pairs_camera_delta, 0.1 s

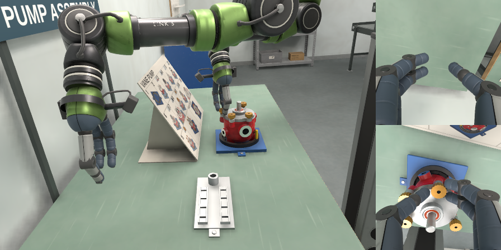R 116 -56 928, 7 90 42, -21 -40 89, 22, tips 0 -22 145, 12 18 146, -12 18 146. L -157 77 508, 9 91 41, 2 41 -91, 30, tips 0 24 145, 12 -23 147, -12 -23 146. Base. Camera 1319, -9 -91 -41

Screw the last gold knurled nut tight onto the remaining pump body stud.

R: position x=+0 y=-1 z=-1 rotation rx=-3.1 ry=-31.4 rz=-15.2 grip=-3 thumb thumb_x=+0 thumb_y=+1 thumb_z=+0 index index_x=+0 index_y=+0 index_z=+1 middle middle_x=+0 middle_y=+0 middle_z=+1 | L: position x=+0 y=+0 z=+0 thumb thumb_x=+0 thumb_y=+0 thumb_z=+0 index index_x=+0 index_y=+0 index_z=+0 middle middle_x=+0 middle_y=+0 middle_z=+0 | base forward=+0 left=+0 turn_left=+0.0
